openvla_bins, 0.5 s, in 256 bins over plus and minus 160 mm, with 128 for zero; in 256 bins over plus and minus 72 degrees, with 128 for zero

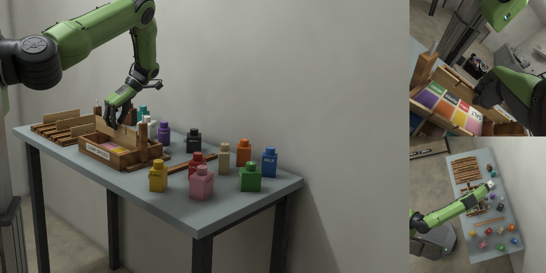R -300 -38 1482, -19 91 37, -71 13 -69, 0, tips 15 41 125, 24 54 126, 6 55 125, -10 43 56. Base. Camera 557, 4 -95 -32

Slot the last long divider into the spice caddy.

129 136 130 128 128 128 0 128 128 128 128 128 128 128 128 128 128 128 128 128 128 128
